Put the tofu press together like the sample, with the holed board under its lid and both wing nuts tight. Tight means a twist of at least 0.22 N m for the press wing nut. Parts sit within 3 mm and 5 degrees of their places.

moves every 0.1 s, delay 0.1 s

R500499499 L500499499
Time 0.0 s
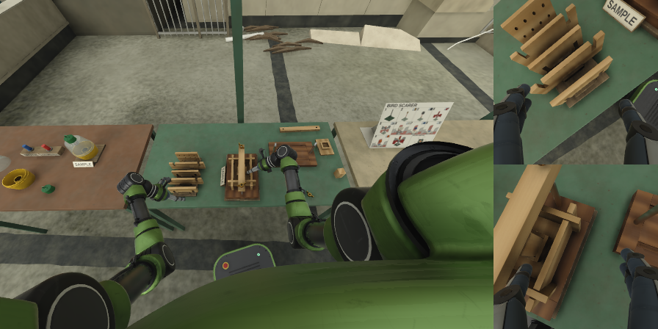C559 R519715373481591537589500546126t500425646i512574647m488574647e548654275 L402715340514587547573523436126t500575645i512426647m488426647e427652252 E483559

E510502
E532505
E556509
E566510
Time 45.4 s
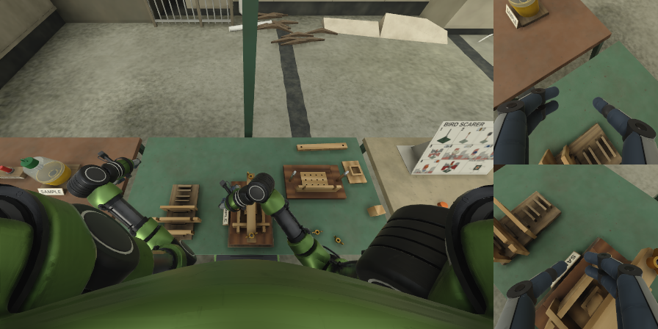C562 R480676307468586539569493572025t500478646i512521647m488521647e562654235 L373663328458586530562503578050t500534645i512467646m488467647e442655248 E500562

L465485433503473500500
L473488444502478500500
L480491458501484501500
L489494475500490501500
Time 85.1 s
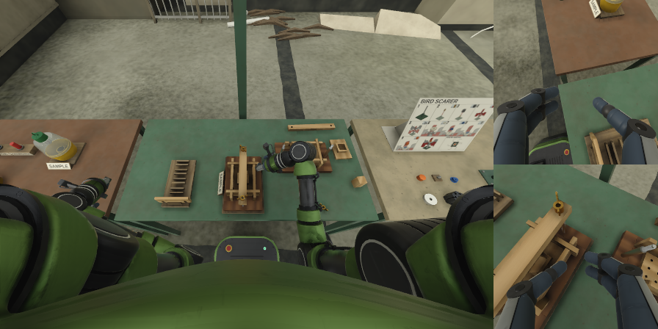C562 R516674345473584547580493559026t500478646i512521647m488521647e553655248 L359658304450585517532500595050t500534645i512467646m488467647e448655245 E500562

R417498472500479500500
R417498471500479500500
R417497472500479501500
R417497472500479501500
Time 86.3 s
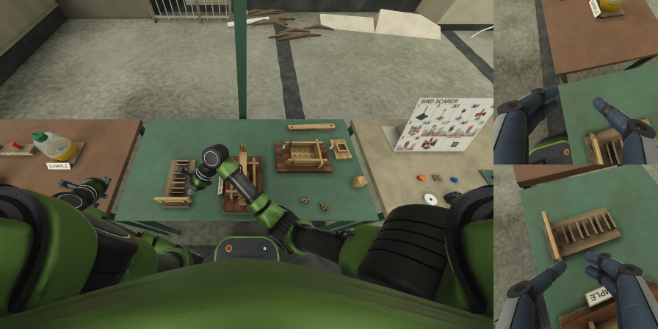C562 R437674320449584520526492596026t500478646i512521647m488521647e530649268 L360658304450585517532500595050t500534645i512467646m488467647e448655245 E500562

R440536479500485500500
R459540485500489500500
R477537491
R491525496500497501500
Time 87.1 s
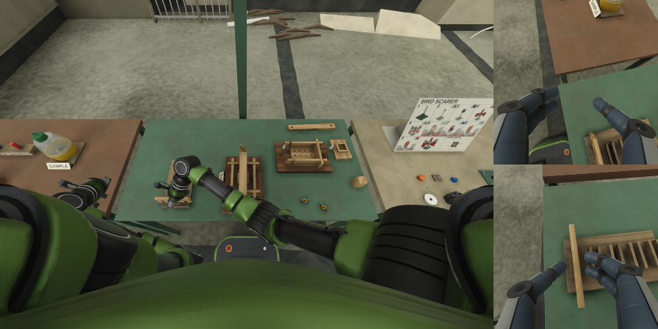C562 R414689313446584509506493600026t500478646i512521647m488521647e515642274 L360658304450585517532500595050t500534645i512467646m488467647e449655245 E500562

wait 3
R502499500
hold
hold
R502500499
hold
hold
R501499499
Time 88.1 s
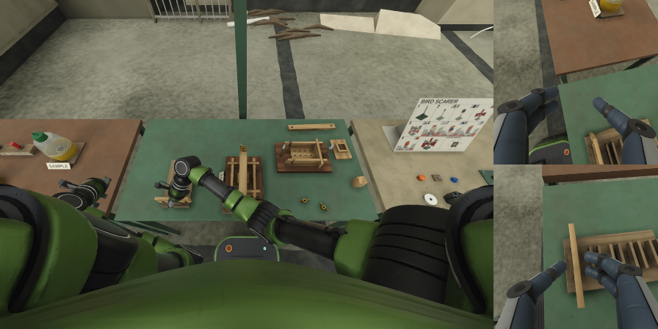C562 R414690313446584509506493600026t500478646i512521647m488521647e515642274 L360658304450585517532500595050t500534645i512467646m488467647e449655245 E500562

hold
R501504500
R500512500
R501520501501500500500
R500524501
R501525500
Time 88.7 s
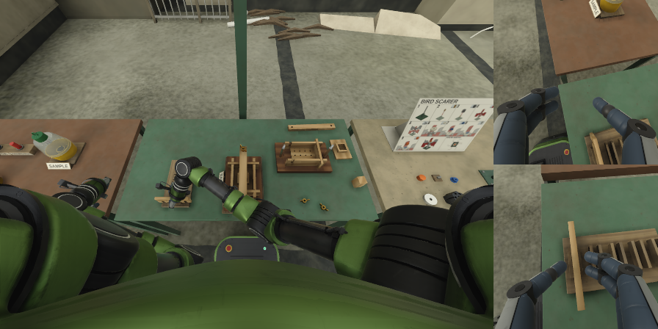C562 R414693313446584509506493600026t500478646i512521647m488521647e515641274 L360658304450585517532500595050t500534645i512467646m488467647e449655245 E500562

R501524499
R501518499
hold
R501504499
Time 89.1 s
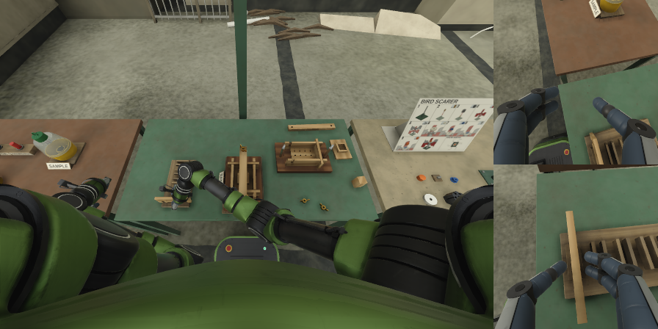C562 R414701313446584510506492600026t500478646i512521647m488521647e514641275 L360658304450585517532500595050t500534645i512467646m488467647e449655245 E500562

hold
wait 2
Rt500501500i500499500m500499500
Rt500505500i500494500m500495500
hold
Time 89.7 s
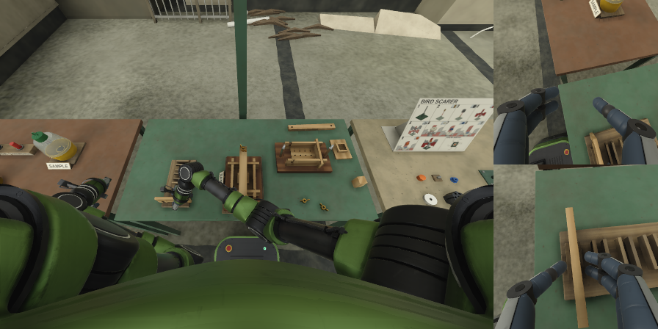C562 R414702313446584510506492600026t500478646i512521647m488521647e514641275 L360658304450585517532500595050t500534645i512467646m488467647e449655245 E500562

Rt500505500i500494500m500495500
Rt500505500i500494500m500495500
Rt500505500i500494500m500495500
Rt500505500i500494500m500495500
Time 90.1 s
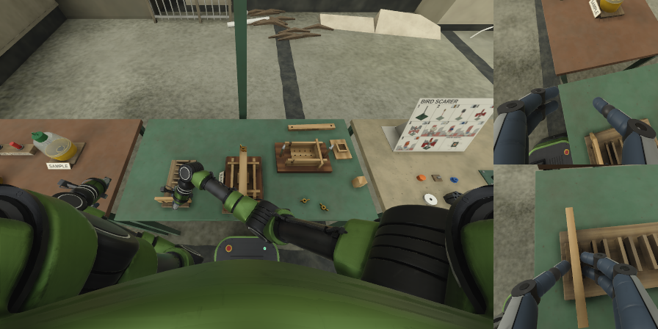C562 R414702313446584510506492600014t500484646i512515647m488516647e514641275 L360658304450585517532500595050t500534645i512467646m488467647e449655245 E500562

Rt500501500i500499500m500495500
Rt500502499i500498499m500499499
Rt500511495i500491496m500492497
Rt500520490i500484493m500487493
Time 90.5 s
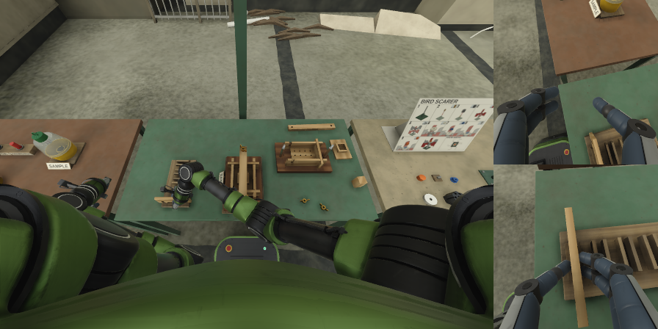C562 R414702313446584510506492600010t500486646i512512647m488512647e514641275 L360658304450585517532500595050t500534645i512467646m488467647e449655245 E500562

Rt500524488i500481491m500482492
Rt500522488
Rt500521489
hold
Ri500481491
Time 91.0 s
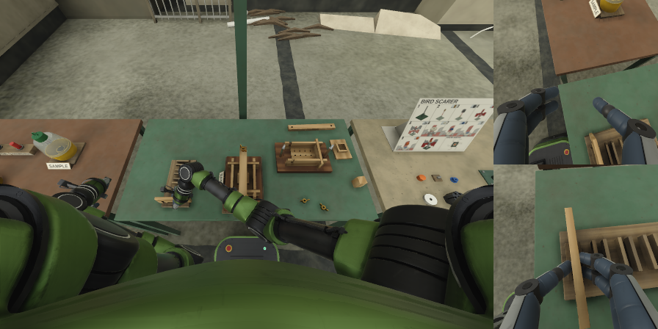C562 R414702313446584510506492600006t500488644i512511647m488512646e514641275 L360658304450585517532500595050t500534645i512467646m488467647e449655245 E500562

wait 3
R501491499
R501477499
R503459500
R507442501500502500500
R515433505500504500500
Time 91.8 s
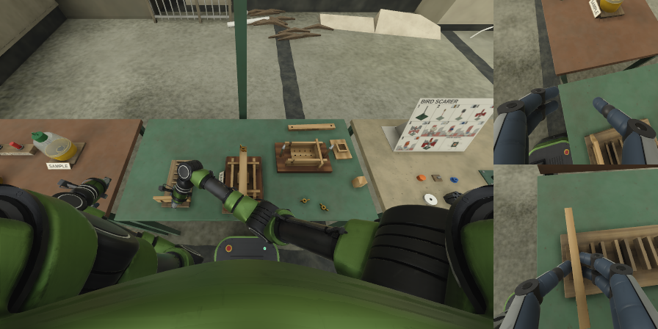C562 R414696313446584510506492600006t500488644i512511647m488512646e515641274 L360658304450585517532500595050t500534645i512467646m488467647e449655245 E500562

R526431509500508500500
R538436514500511500500
R549444518500514500500
R558455522500517500500
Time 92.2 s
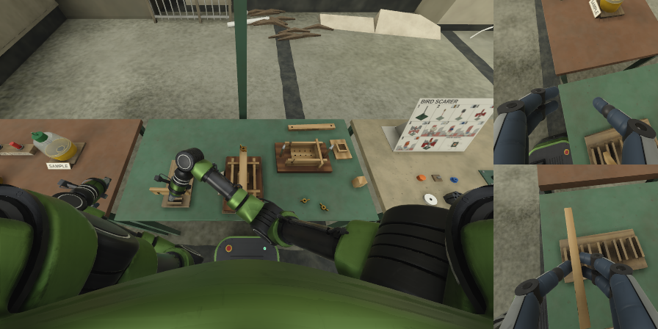C562 R420676316447584513513492599006t500488644i512511647m488512646e519644273 L360658304450585517532500595050t500534645i512467646m488467647e449655245 E500562

R564465524500520500500
R569475526500521500500
R571483527500522500500
R573489528500522500500
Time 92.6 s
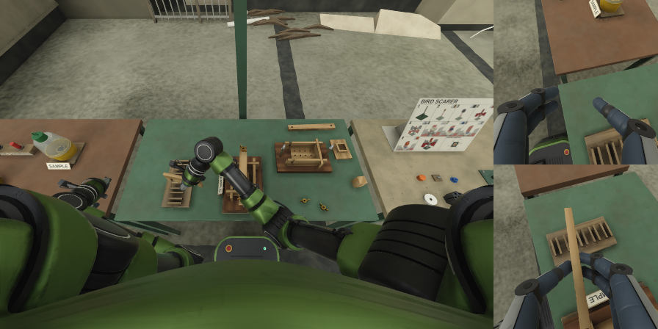C562 R439663323450583523532492594006t500488644i512511647m488512646e529648271 L360658304450585517532500595050t500534645i512467646m488467647e449655245 E500562

R573493528500523500500
R573494529500523500500
R573495529500523500500
R573495529500523500500
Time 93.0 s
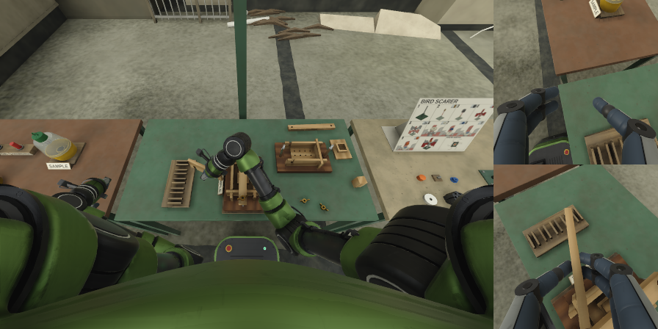C562 R462661333457583534554493584006t500488644i512511647m488512646e540652266 L360658304450585517532500595050t500534645i512467646m488467647e448655245 E500562

R573496528500523499500
R573496528500523499500
R573496529501523499500
R573496529501523500500
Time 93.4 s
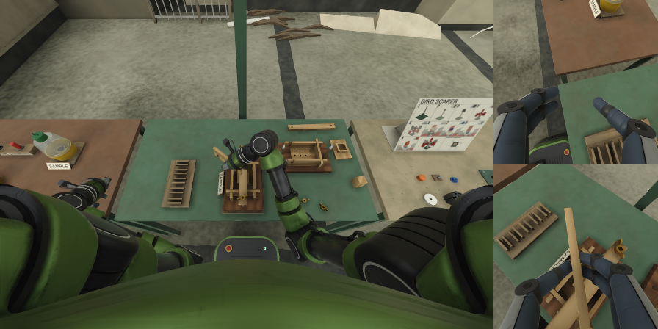C562 R484659342467584543573493568006t500488644i512511647m488512646e547653261 L359658304450585517532500595050t500534645i512467646m488467647e448655245 E500562

R573496529501523500500
R573496529500523500500
R573496529500523499500
R572496530500523499500
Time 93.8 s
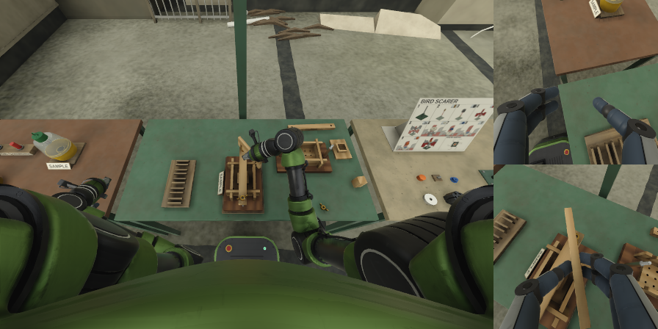C562 R507658351478583551587493549006t500488644i512511647m488512646e551654259 L359658304450585517532500595050t500534645i512467646m488467647e448655245 E500562

R572497530500523499500
R572501530501523499500
R572506529501522499500
R570515528500522499500
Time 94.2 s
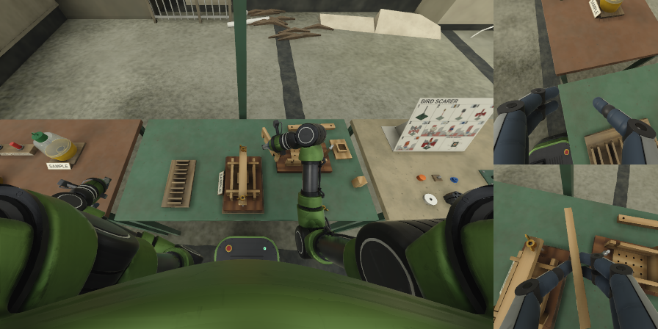C562 R530657361491584554596493526006t500488644i512511647m488512646e553654261 L359658304450585517532500595050t500534645i512467646m488467647e448655245 E500562

R567525527500521500500
R558538523500518500500t500520490m500482491
R547550518501515500500
R532554512501510499500
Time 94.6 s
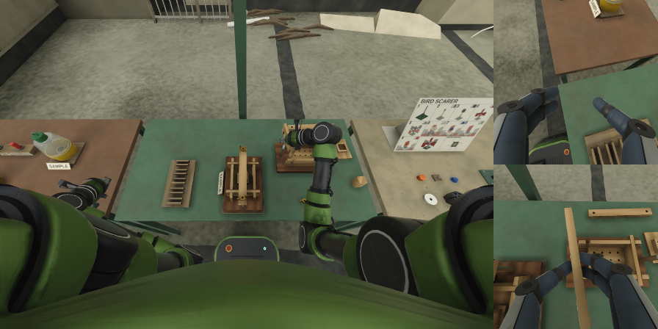C562 R552664369504584554600493504006t500488644i512511647m488512646e556653263 L359658304450585517532500595050t500534645i512467646m488467647e448655245 E500562

R518549506501506499500
R508536502
R503521499
hold
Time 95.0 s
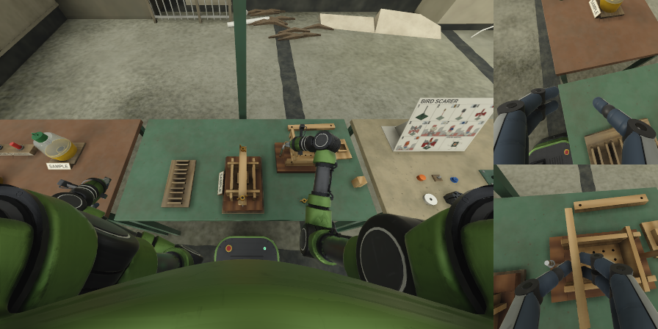C562 R560680373509584554600493495006t500488645i512511647m488511646e556654260 L359658304450585517532500595050t500534645i512467646m488467647e448655245 E500562

hold
hold
hold
hold
hold
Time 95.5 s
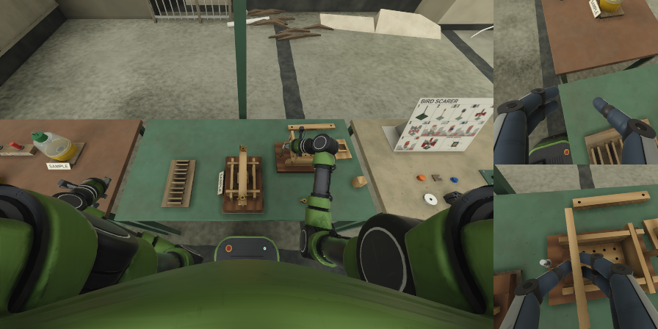C562 R560682373509583554600492495006t500488645i512511647m488511646e556654259 L359658304450585517532500595050t500534645i512467646m488467647e448655245 E500562

hold
R499499499
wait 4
R501503499500501500500
R501508499500502500500
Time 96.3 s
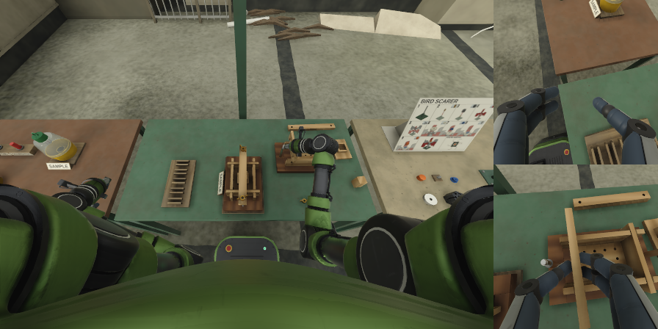C562 R560682373509583554600492495006t500488645i512511647m488511646e556654259 L359658304450585517532500595050t500534645i512467646m488467647e448655245 E500562

R501514499
R500517499501502500500
R500518498
R500517498
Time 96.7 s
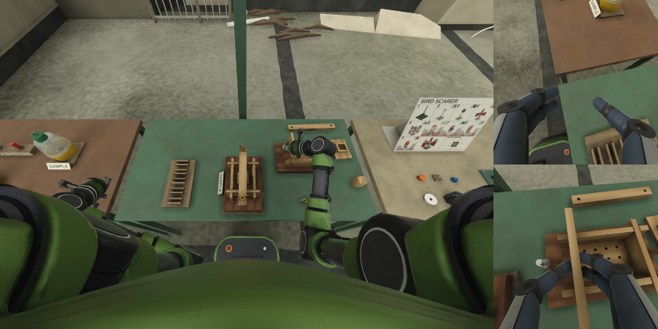C562 R560686373510583554599492493006t500488645i512511647m488511646e556654258 L359658304450585517532500595050t500534645i512467646m488467647e448655245 E500562

hold
R500506499
hold
hold
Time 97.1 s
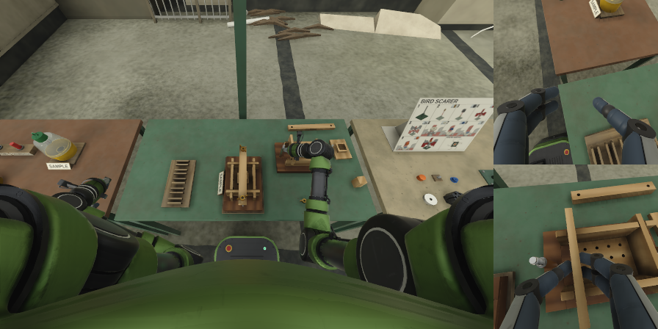C562 R560690373511583554599492492006t500488645i512511647m488511646e555654257 L359658304450585517532500595050t500534645i512467646m488467647e448655245 E500562

Rt500519491i500480491
hold
R501499499
R501501499500500499500
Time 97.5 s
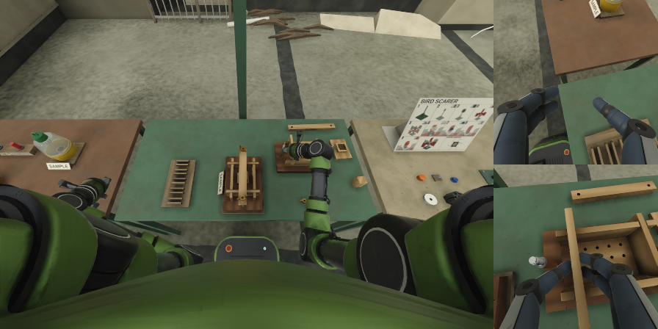C562 R560690373511583554599492492006t500488645i512511647m488511646e555654257 L359658304450585517532500595050t500534645i512467646m488467647e448655245 E500562

R501504499
R501506500500499499500
R501506499
R501506499
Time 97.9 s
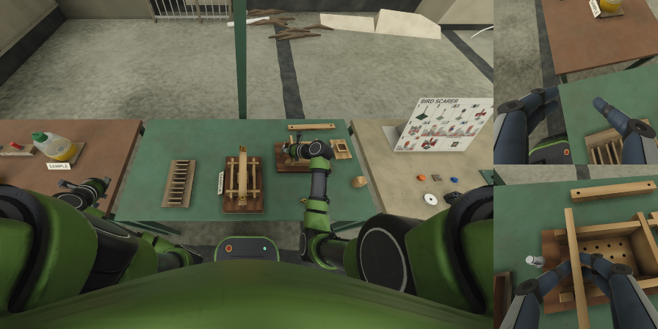C562 R560692373511583554599491493006t500488645i512511647m488511646e555654257 L359658304450585517532500595050t500534645i512467646m488467647e448655245 E500562

R500507499
R500507499
R500508499
R500507499
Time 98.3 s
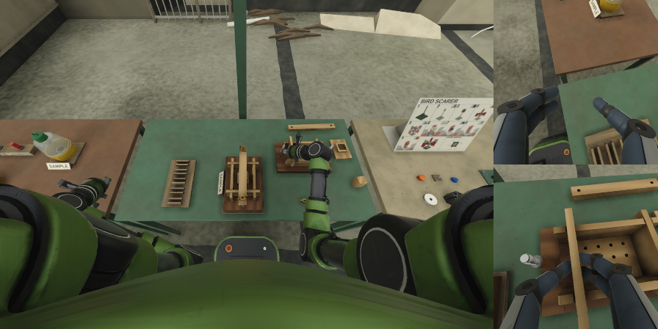C562 R560694373511583554599491493006t500488645i512511647m488511646e555654257 L359658304450585517532500595050t500534645i512467646m488467647e448655245 E500562

R500507499
R500507499
R501507499
R501507499
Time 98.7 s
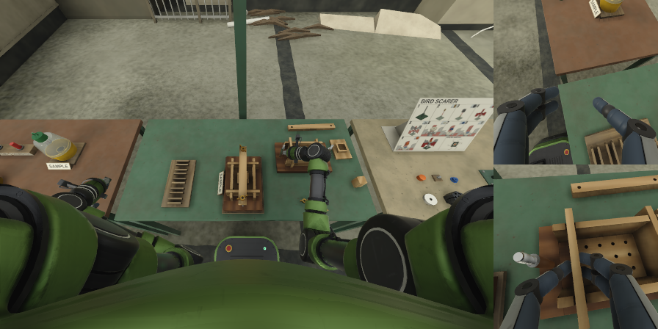C562 R560697373511583554599491493006t500488645i512511647m488511646e555654256 L359658304450585517532500595050t500534645i512467646m488467647e448655245 E500562

R501507499
R500507499
R500507499
hold
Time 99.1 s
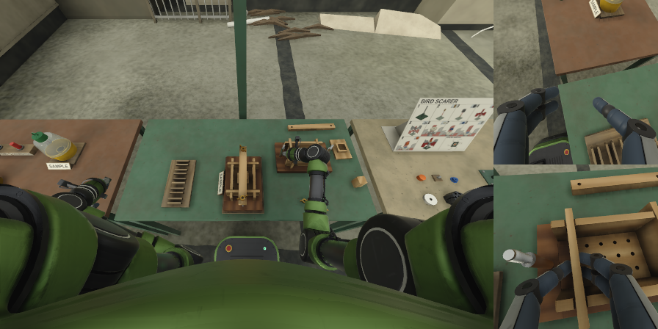C562 R560699373511583554599491493006t500488645i512511647m488511646e555654256 L359658304450585517532500595050t500534645i512467646m488467647e448655245 E500562

hold
R500499499
hold
hold
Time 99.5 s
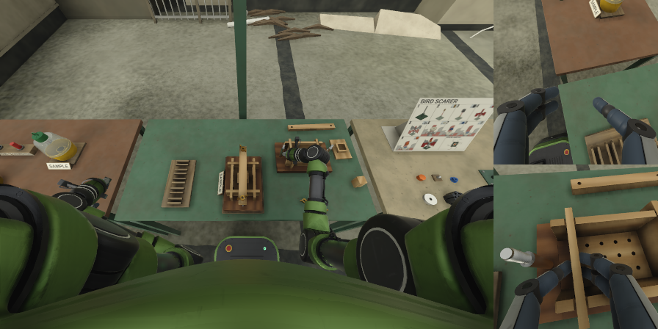C562 R560700373511583555599491493006t500488645i512511647m488511646e555654257 L359658304450585517532500595050t500534645i512467646m488467647e448655245 E500562

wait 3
Rt500514494i500486494m500488495
Rt500504499i500496499m500496499
Rt500499500i500501500m500501500
Rt500498500i500502500m500502500
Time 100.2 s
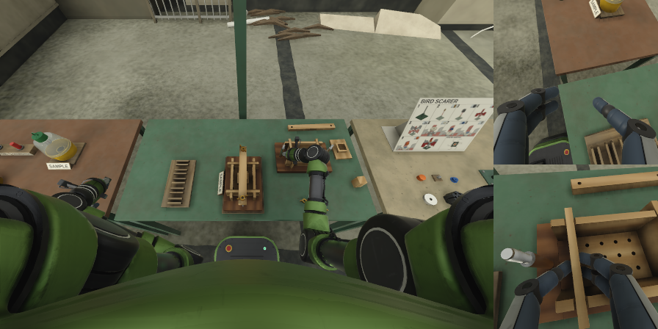C562 R560699373511583555599491493007t500487645i512512647m488512646e555654256 L359658304450585517532500595050t500534645i512467646m488467647e448655245 E500562

Rt500497500i500503500m500503500
Rt500496500i500505500m500504500
Rt500495500i500506500m500505500
Ri500504500
Rt500498500
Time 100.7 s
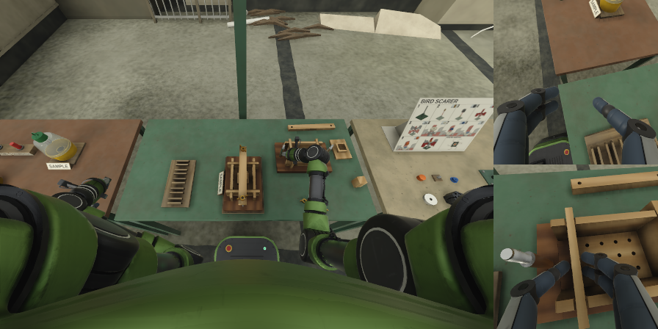C562 R560699373511583554599491493018t500482645i512517647m488517646e555654256 L359658304450585517532500595050t500534645i512467646m488467647e448655245 E500562

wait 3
R501497499
R501486499
R503471500500502500500
R512454502499507500500
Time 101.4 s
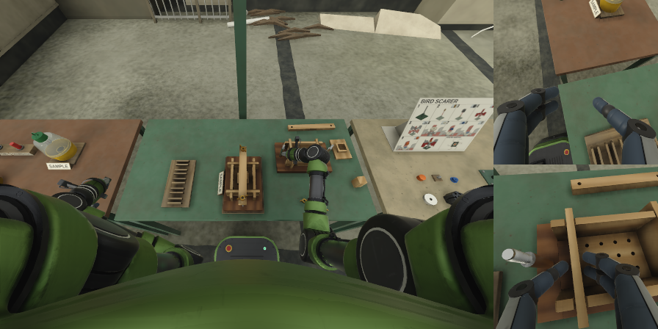C562 R560698373511583554599491493021t500481645i512518647m488518646e555654256 L359658304450585517532500595050t500534645i512467646m488467647e448655245 E500562

R525444505498514501500t500495500i500505499m500505500
R542447510497523502500t500486500i500513499m500513500
R555457513496530503500t500479500i500521500m500521500
R564470516496535503500t500478500i500523500m500523500
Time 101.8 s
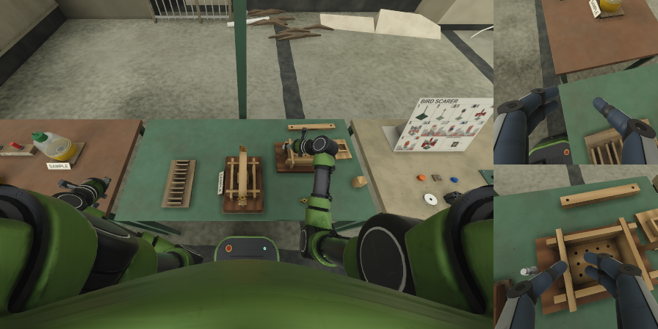C562 R567684374517584551598492481029t500476645i512522646m488522647e557654260 L359658304450585517532500595050t500534645i512467646m488467647e448655245 E500562

R567480517496537504500
R569487517496538504500
R569492517496538504500
R570495517497538504500
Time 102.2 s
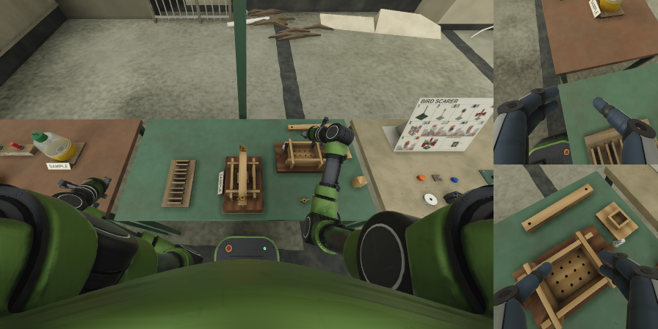C562 R587676379530587538584494446071t500455645i512543647m488544647e561652269 L359658304450585517532500595050t500534645i512467646m488467647e448655245 E500562

R570498517498538505500t500499500
R570502517499538505500
R570507517499538505500
R570517517499538505500
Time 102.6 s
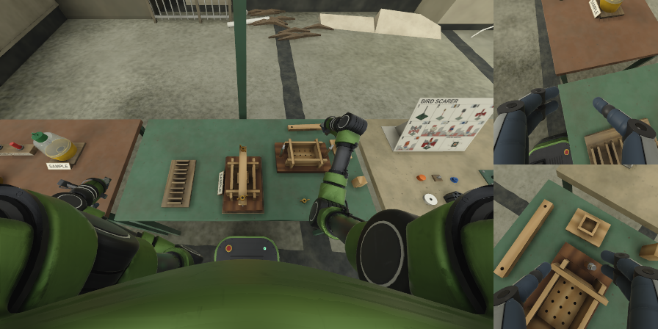C562 R609675384538590521555496417073t500454645i512545646m488545647e567647280 L359658304450585517532500595050t500534645i512467646m488467647e448655245 E500562

R568527516500536505500
R560542513501532504500
R548551510501525503500
R530551506501517502500
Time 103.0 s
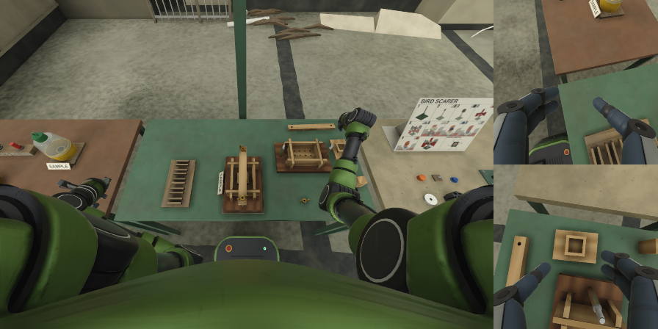C562 R631683389537593504519497402074t500454645i512545646m488545647e576640292 L359658304450585517532500595050t500534645i512467646m488467647e448655245 E500562

R516542503
R506528500
hold
hold
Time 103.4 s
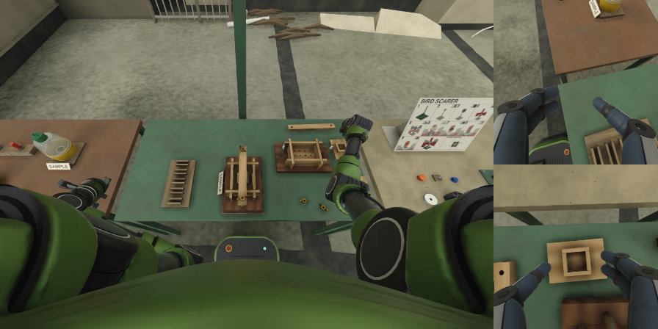C562 R639697390535594500504498400074t500454645i512545646m488545647e580635296 L359658303450585517532500595050t500534645i512467646m488467647e448655244 E500562

hold
hold
hold
R499507499
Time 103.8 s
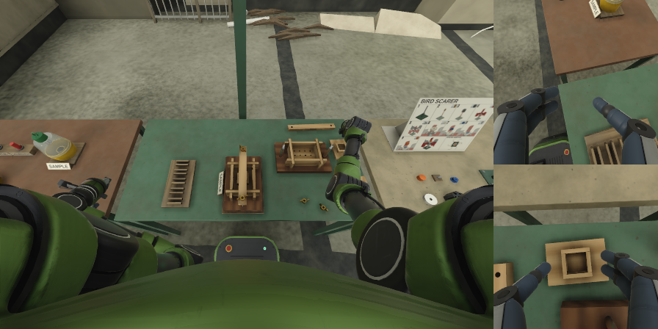C562 R639698390536593500504498400074t500454645i512545646m488545647e580635297 L359658304450585517532500595050t500534645i512467646m488467647e448655245 E500562

R499515499
R499522499
R499525499
R499525499
